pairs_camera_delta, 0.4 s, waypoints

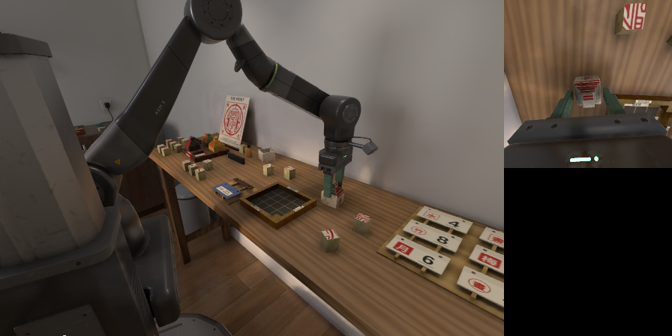R 237 60 688, 5 91 40, -69 33 -65, 57. Base. Camera 396, -6 -91 -41

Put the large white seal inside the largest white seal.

position x=+0 y=-14 z=-7 rotation rx=+0.0 ry=+0.0 rz=+0.1 grip=-19 | base forward=+0 left=+0 turn_left=+0.0
